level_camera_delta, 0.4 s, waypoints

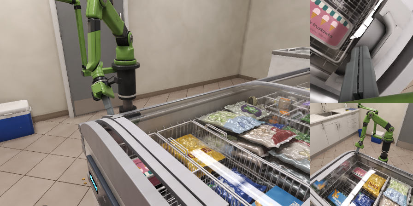R -166 352 709, 36 77 -53, -17 -51 -85, 0. Camera 906, 0 38 93, 100 0 0

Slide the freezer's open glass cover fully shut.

R480498487497499503501
